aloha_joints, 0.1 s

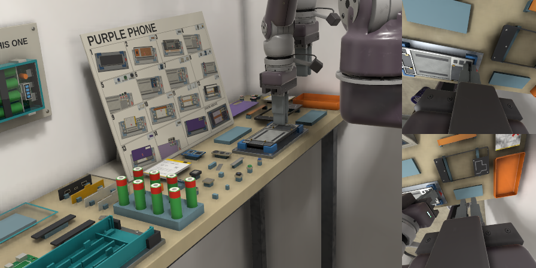R joints 12 18 21 117 0 24 -12, 370 -257 127, -1 0 -100, 0 -100 0, 12. L joints -45 51 10 89 0 29 45, 376 -124 35, 0 0 -100, 1 -100 0, 6. Torso joints 770. Base. Camera -137 954 394, 54 -78 -31, -83 -55 -7
[-0.781, 0.895, 0.176, 1.562, 0.001, 0.505, 0.789, 0.06, 0.213, 0.314, 0.373, 2.040, 0.001, 0.419, -0.210, 0.13, 0.770, 0.000, 0.000, 0.000]

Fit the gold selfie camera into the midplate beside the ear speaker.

[-0.781, 0.893, 0.174, 1.562, 0.001, 0.508, 0.790, 0.22, 0.213, 0.314, 0.373, 2.040, 0.001, 0.419, -0.210, 0.13, 0.770, 0.000, 0.000, 0.000]
